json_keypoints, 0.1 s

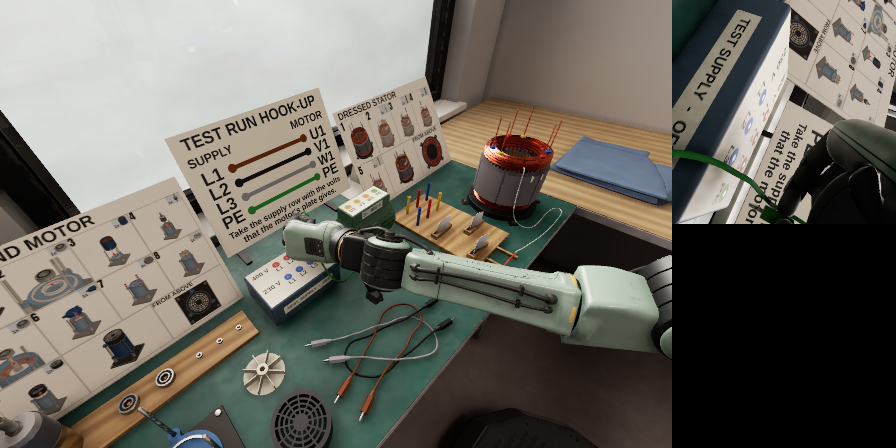R 710 163 921, 75 -56 -34, 60 80 0, 0, tips 23 42 129, 25 66 131, 8 54 77, -13 51 68. Camera 272 431 1362, 60 -47 -65, -66 -75 -7
{"arm": {"points": [620.0, 229.9, 962.2, 704.5, 154.7, 920.8, 716.4, 170.7, 920.9], "thumb": [22.5, 42.1, 128.7], "index": [25.2, 65.9, 131.4], "middle": [8.2, 53.9, 76.6], "ring": [-13.3, 51.1, 68.0]}}

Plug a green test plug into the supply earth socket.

{"arm": {"points": [619.7, 229.1, 961.7, 704.2, 153.6, 920.9, 716.4, 170.0, 920.8], "thumb": [22.8, 45.6, 127.2], "index": [25.7, 62.4, 129.6], "middle": [8.2, 52.8, 79.7], "ring": [-13.3, 50.6, 70.1]}}
